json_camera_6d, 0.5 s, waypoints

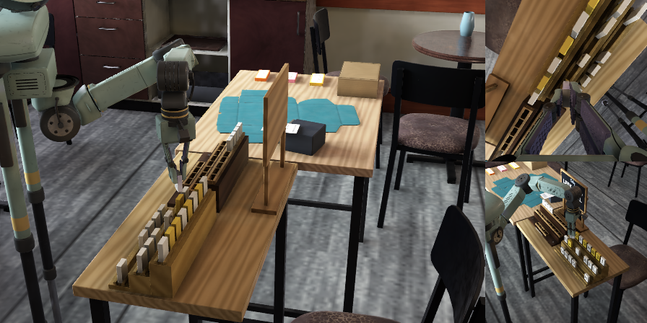R -157 28 1529, 0 90 43, -94 15 -31, 11. Base. Camera 852, 0 -90 -43
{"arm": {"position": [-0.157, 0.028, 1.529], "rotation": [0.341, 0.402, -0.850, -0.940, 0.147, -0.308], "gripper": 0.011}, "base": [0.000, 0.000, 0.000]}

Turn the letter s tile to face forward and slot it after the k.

{"arm": {"position": [-0.127, -0.014, 1.586], "rotation": [0.919, 0.165, -0.359, -0.395, 0.392, -0.831], "gripper": 0.010}, "base": [0.000, 0.000, 0.000]}
